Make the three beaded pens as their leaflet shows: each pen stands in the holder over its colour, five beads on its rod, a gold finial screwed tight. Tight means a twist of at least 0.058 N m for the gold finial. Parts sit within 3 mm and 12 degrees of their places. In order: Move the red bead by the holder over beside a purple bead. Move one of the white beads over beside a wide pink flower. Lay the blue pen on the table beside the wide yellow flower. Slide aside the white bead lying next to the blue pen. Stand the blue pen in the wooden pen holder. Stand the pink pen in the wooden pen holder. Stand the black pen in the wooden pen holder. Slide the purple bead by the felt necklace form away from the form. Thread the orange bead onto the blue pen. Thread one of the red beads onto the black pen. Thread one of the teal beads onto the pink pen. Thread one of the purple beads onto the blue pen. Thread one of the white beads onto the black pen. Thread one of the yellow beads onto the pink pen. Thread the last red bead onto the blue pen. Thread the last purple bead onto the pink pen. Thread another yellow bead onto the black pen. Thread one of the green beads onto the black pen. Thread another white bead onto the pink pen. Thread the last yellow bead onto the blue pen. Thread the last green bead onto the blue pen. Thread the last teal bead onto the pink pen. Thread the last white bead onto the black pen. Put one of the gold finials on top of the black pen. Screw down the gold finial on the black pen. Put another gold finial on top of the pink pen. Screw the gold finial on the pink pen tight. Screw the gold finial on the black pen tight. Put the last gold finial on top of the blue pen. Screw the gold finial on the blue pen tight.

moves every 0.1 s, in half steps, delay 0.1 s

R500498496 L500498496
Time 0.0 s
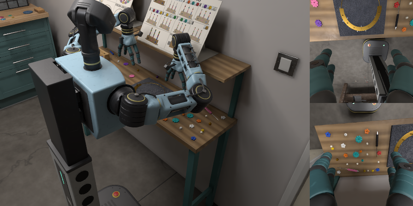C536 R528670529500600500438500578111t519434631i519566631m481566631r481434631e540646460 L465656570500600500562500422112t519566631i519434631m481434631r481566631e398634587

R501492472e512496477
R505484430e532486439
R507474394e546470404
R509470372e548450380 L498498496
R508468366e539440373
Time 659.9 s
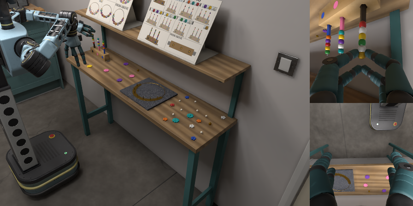C536 R393659572500600500434500575111t519434631i519566631m481566631r481434631e371632504 L382685733587549508490500600008t519513630i519489631m481494628r481506628e259647721

L503494506498584498500t500493498
L502492498497580494500t500497499i500506498m500503499r500497499
L503490494497554492500t500501500i500500499m500499500r500501500
Lt500502500i500498500m500498500r500503500
L498494496500508496500t500504500i500496500m500496500r500504500
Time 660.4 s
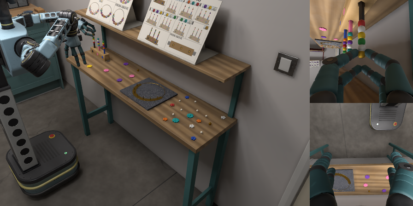C536 R393659572500600500434500575111t519434631i519566631m481566631r481434631e371632504 L383684734581548467537501593010t519513630i519487631m481494629r481507628e268657720

Lt500507500i500492500m500491501r500509501
L496498498m500490502r500510502
Li500495500m500491502r500509502
Lm500494502
Lt499500501m500496501
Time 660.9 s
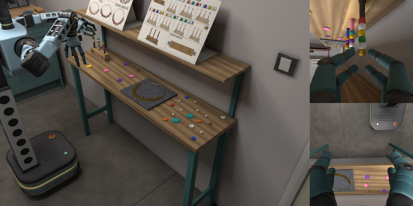C536 R393659572500600500434500575111t519434631i519566631m481566631r481434631e371632504 L382684733581547464541500591026t519521630i519479631m481483630r481518630e269658720

Lr500502501
Lm500498500
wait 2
L496502502502466502500
L492502503502432502500
L490500499502422500500e429434509
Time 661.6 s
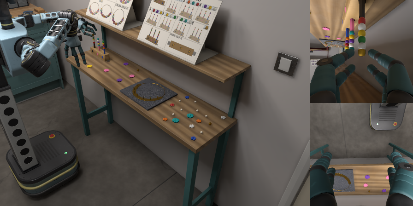C536 R393659572499600500434500575111t519434631i519566631m481566631r481434631e371632504 L383684734582547467537500593026t518520631i519479631m481479631r481521631e268657720

Re504502502 L491494493500430496500e455426503
L493494489498442496500e480440502
L497496488498446498500e494480501
L499498488498436498500
L503496494500418498500
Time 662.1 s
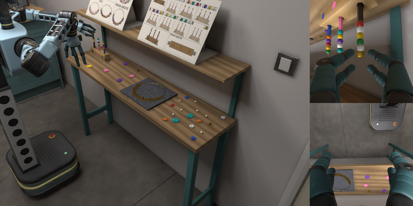C536 R393659572499600500434500575111t519434631i519566631m481566631r481434631e371632504 L381685734586549513485500599026t518520631i519479631m481479631r481521631e259647721

L504490500503402494500
L508486505503392492500t500497500i500503500m500502500r500497500
L506486503503412492500t500494500i500506500m500505500r500494500
L502490500503444494500
Lt500494500i500506500m500505500r500494500
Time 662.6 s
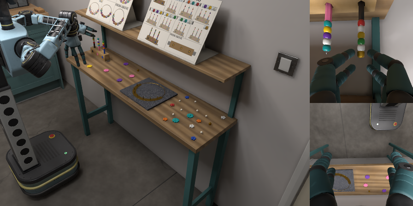C536 R393659572500600500434500575111t519434631i519566631m481566631r481434631e371633504 L382684735566548558434500575021t518518631i519481631m481481631r481518631e271654720

Lt500494500i500506500m500505500r500494500
Li500506500m500505500r500495500
L496500502500500502500t500499499i500501499m500505500
L496500500500524502500t500496498i500505498m500502499r500497498e465490506
L494502499500560502500t500493497i500510495m500506497r500493496
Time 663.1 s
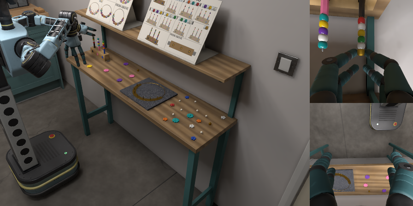C536 R393659572500600500434500575111t519434631i519566631m481566631r481434631e371633504 L382684735559547565426500567011t518512632i519485632m481488631r481511631e275655719

L492502499500586502500t500490496i500515494m500510495r500489494
L490502501498600500500i500515494r500490496e409468507
Re504502502 L492500501498596498500i500515494e435452503
Re504502502 L495496506498580496500e466456501
L497490510499564494500
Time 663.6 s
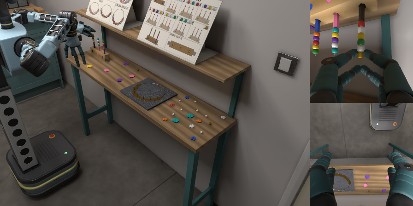C536 R392659572500600500434500575111t519434631i519566631m481566631r481434631e371632504 L382685733584550521477499597008t518511631i519487631m481493629r481505628e259648721

L499490508499556494500e504522500
Re502502500 L501492508500564496500e522558498
L504494504500582498500
L504492500498580496500t500496499i500507498m500503499r500497499
L503490494497558492500t499500500i500501500m500501500r500501500
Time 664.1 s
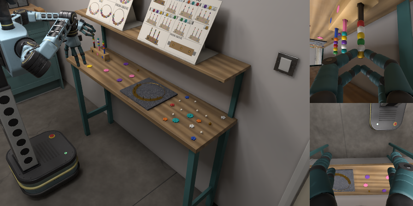C536 R393659572500600500434500575111t519434631i519566631m481566631r481434631e371632504 L382685735584550480523500597008t518511631i519487631m481493629r481505629e266656720

Lt500502500i500498500m500498500r500502500
Lt500504500i500496500m500496500r500504500
L496496498t500509500i500492499m500491501r500511501
Lm500491501r500512501
Lt501505500i500496500m500492502r500510502
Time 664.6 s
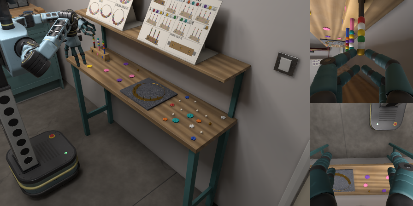C536 R393659572500600500434500575111t519434631i519566631m481566631r481434631e371632504 L383684734581547464541500591017t518516631i519482632m481488629r481509629e270657720

Li500499500m500495501r500506501
Li500501500r500504501
hold
Lm500498500
Lm500499500
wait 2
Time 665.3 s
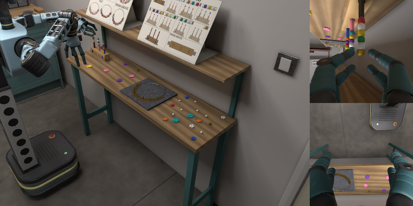C536 R393659572500600500434500575111t519434631i519566631m481566631r481434631e371632504 L383684734581547464541500591026t519521631i519479631m481480631r481520631e269657720

L494502499502464502500
L490502499502432502500
L488498497500420500500
L489494491498428496500
L493494489498442496500
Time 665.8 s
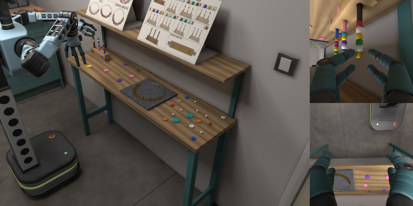C536 R393659572500600500434500575111t519434631i519566631m481566631r481434631e371632504 L382685735587549493508499600026t519521631i519479631m481479631r481521631e261653721

L497496488498446496500
L501500488498434498500
L503496494500416498500
L504490500503398494500
L505484507503392492500t500496500i500504500m500503500r500497500
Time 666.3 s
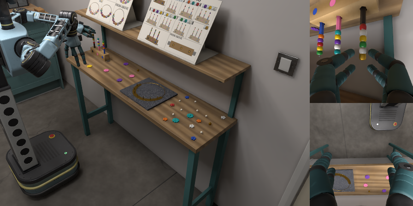C536 R393659572500600500434500575111t519434631i519566631m481566631r481434631e371632504 L382686733580550532463500593026t519521631i519479631m481479631r481521631e260649721

L504486502503414492500t500495500i500505500m500504500r500495500
L502490500502448496500t500495500i500505500m500504500
L498496500t500495500i500505500m500504500r500495500
Lt500495500i500505500m500504500r500495500
Lt500495500i500505500m500504500r500495500
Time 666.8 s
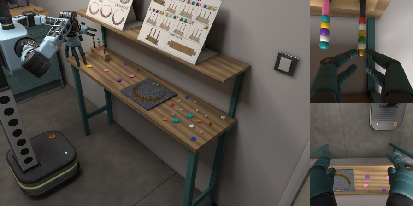C536 R393660572500600500434500575111t519434631i519566631m481566631r481434631e371632504 L382684735560547565426500568013t519514631i519485631m481484631r481515631e275654719

L496500502500500500500t500499500i500501500m500504500r500495500
L496500500500528500500m500504500e465490506
L494502499500562500500t500496498i500507497m500503498r500496498
L492502501500588502500t500492497i500512495m500507497r500493496
L490502501498600502500t500490496i500515494m500510495r500490495e411466507
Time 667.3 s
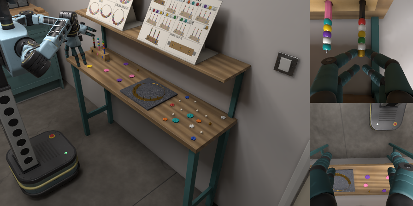C536 R393660572499600500434499575111t519434631i519566631m481566631r481434631e371632504 L382685734573548548446499584009t519512631i519487631m481490629r481508629e266653720

Re504500502 L492498501498594498500e439452502
Re504500502 L495492506498578496500e468458501
L497490510499564494500e488488501
L499490510501556494500e504524500
Re502502500 L501492508500566496500e524558498
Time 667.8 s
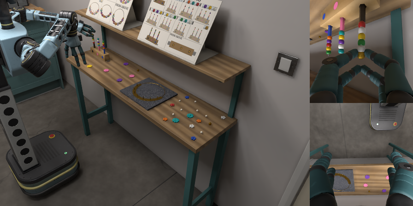C536 R393660572499600500434500575111t519434631i519566631m481566631r481434631e371632504 L382685734587549505494500600008t519512631i519488631m481493628r481505628e259647721

L506492505498584496500m500505498
L504490498497580494500t500496499i500506498m500503499r500498499
L501490494497554492500t500501500i500499500m500499500r500501500
Lt500503500i500498500m500498500r500502500
Lt500505500i500496500m500496500r500504500
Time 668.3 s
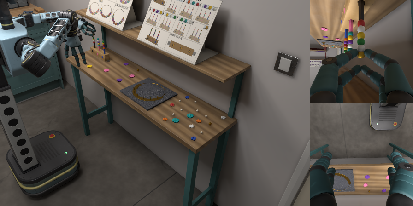C536 R393659572500600500434500575111t519434631i519566631m481566631r481434631e371632504 L383684734581547465540501592012t519513631i519485632m481492629r481507629e269657720

Lt500508500i500493499m500492501r500510501
Lm500491502r500511502
Li500496500m500492502r500510502
Lm500494501
Lm500496501r500504501
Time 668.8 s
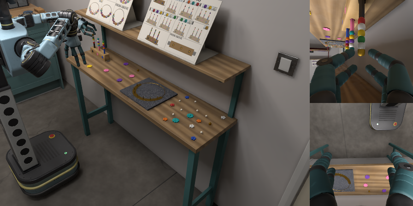C536 R393659572500600500434500575111t519434631i519566631m481566631r481434631e371632504 L383684734581547464540500591026t519521631i519479631m481482630r481518630e269657720

hold
hold
hold
L494502501500466502500
L490502501502434502500
L488498497500422498500e425440506
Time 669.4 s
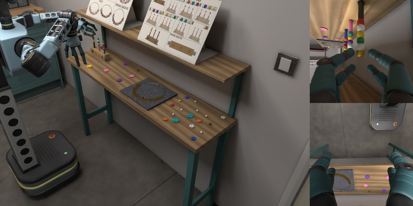C536 R393660572499600500434500575111t519434631i519566631m481566631r481434631e371632504 L382685735584549477526500597026t519521631i519479631m481480631r481520631e264655720

Re502500500 L489494491501430494500e453428503
L493494487499442494500
L497498488498448498500
L501498488498440500500
L503496494500422498500
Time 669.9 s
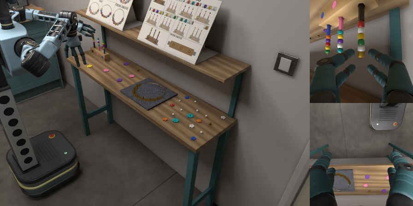C536 R393659572499600500434500575111t519434631i519566631m481566631r481434631e371632504 L381685733586549516482500598026t519521631i519479631m481480631r481520631e258646721

L504490500502404496500
L505486507503392492500t500499500i500502500m500501500r500499500
L506486505503408492500t500495500i500506500m500505500r500495500
L502490500503440494500
L498496500t500495500i500506500m500505500r500495500
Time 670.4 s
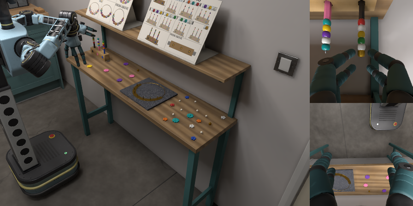C536 R393659572500600500434500575111t519434631i519566631m481566631r481434631e371632504 L382684735564547560432500573021t519518631i519482631m481482631r481518631e271653720

Lt500495500i500506500m500505500r500495500
Lt500495500i500506500m500505500r500495500
Lt500495500m500505500r500495500
Lt500498499i500505498m500503499r500498499
Lt500495497i500510495m500506497r500494497
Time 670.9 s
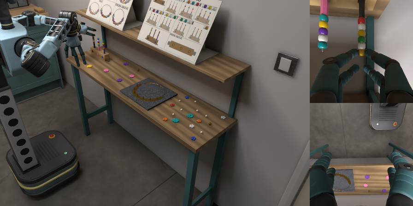C536 R393659572500600500434500575111t519434631i519566631m481566631r481434631e371632504 L382684735559546566426500567011t519513632i519487632m481489631r481511631e275654719

Lt500493496i500515493m500510495r500490495
Lt500492497
L496500500500522500500t500491497m500507497r500493497
L494500499500556502500
L492502499498584502500e398476512
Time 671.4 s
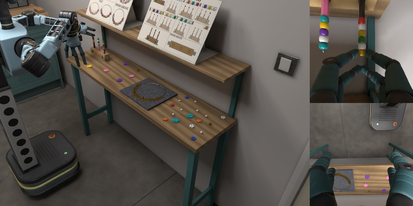C536 R393660572499600500434499575111t519434631i519566631m481566631r481434631e371632504 L382684735563547562430500571008t519513630i519488631m481494628r481506628e274654719

L492502499498600502500e405464508
Re508508503 L492500501498596498500e433452503
Re502500500 L495494506498582496500e464456500
L497490510499564494500
L499490510501556494500e502516500
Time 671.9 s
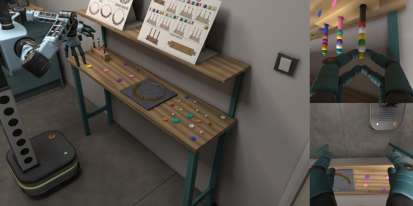C536 R393659572500600500434500575111t519434631i519566631m481566631r481434631e371632504 L382685734587549509489500599008t519513631i519489631m481494628r481506628e259646721

Re500498500 L501492508500560496500e516556498
L504494504498578498500
L504492500498582496500t500495499i500508497m500504499r500497499
L500492496497562492500t500499500i500501500m500501500r500499500
L501492494499534492500t500502500i500498500m500498500r500502500
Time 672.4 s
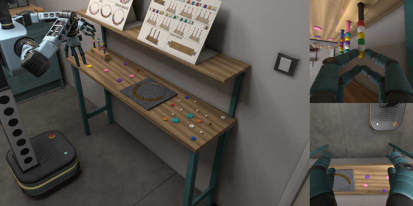C536 R393659572500600500434500575111t519434631i519566631m481566631r481434631e371632504 L383685734582549472532501595009t519513631i519488631m481494629r481507629e265655720

Lt500504500i500497500m500496500r500504500
L496496496t500508499i500493499m500491500r500508500
Lt500507500i500493499m500490501r500510501
Lt500504500m500491502r500509502
Li500497500m500494502r500507502
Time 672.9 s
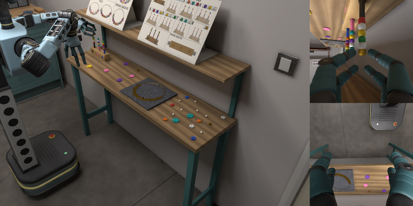C536 R393659572500600500434500575111t519434631i519566631m481566631r481434631e371632504 L383684734581547464541500591025t519521631i519480631m481484630r481516630e269657719

Lm500496501
hold
Lm500498500
Lt499500500
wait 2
L496500502500464502500
L492502503500432502500
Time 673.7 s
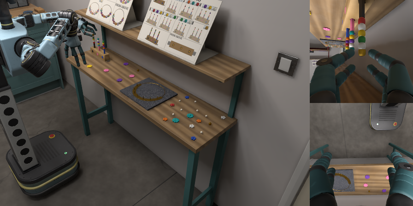C536 R393659572500600500434500575111t519434631i519566631m481566631r481434631e371632504 L383684734581547464541500591026t518521631i519479631m481479631r481520631e269657719

L490498499500420500500
L489494493500430496500
L493494489498442496500e478450502
Re504502502 L497496488498444496500
L501498490498434498500
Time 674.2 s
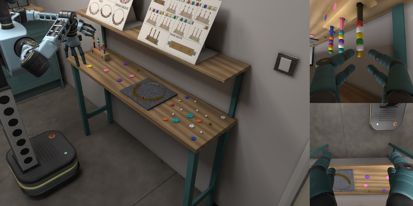C536 R393659572500600500434500575111t519434631i519566631m481566631r481434631e371633504 L381685735587548507492500600026t518521631i519479631m481479631r481520631e258647721

L503492494500418496500
L504490500502404496500
L506486505503394494500t500498500i500502500m500502500r500498500e605534491
L506488505503412494500t500496500i500505500m500505500r500495500e602518488
Lt500496500e571508489
